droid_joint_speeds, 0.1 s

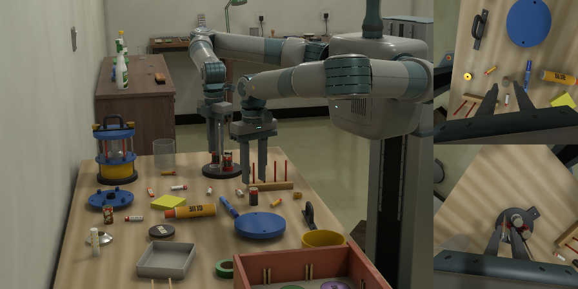R joints 101 54 -105 129 -89 81 -119, 473 -258 69, 0 0 -100, -22 98 0, 25. L joints 103 24 -105 114 97 -77 0, 519 61 83, 1 0 -100, 100 5 1, 43. Torso joints 619. Base. Camera 1364 1465 688, -44 -85 -30, -88 47 -3

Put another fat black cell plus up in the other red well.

[-0.04, 0.00, -0.01, 0.00, -0.04, -0.02, 0.01, 0.99, 0.00, 0.00, 0.00, 0.00, 0.00, 0.00, 0.00, 0.67, 0.000, 0.000, 0.000, 0.00]
